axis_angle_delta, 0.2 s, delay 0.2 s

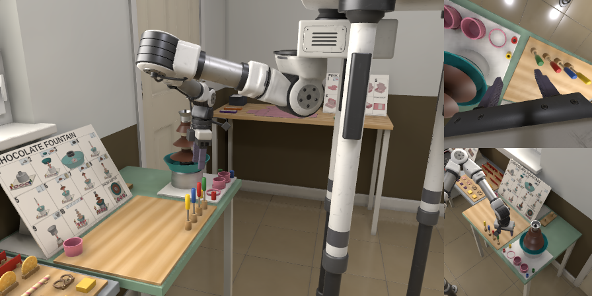R 568 -155 157, 9 4 -100, -56 83 -1, 65. Base. Camera 176 947 562, 26 -92 -29, -96 -27 0

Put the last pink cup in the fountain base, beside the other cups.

position: 2.5 10.0 -0.6; rotation: 0.37 -0.68 -0.63 2.3
